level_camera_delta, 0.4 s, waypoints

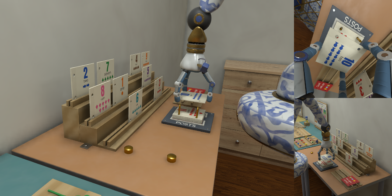R 163 216 705, 0 100 1, -93 0 37, 112, tips 0 -65 147, 56 31 147, -56 30 146. Base. Camera 301, 1 31 95, 100 -5 0

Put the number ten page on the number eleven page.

R494510488499499500485t500503500i490498501m510498501 B500500500
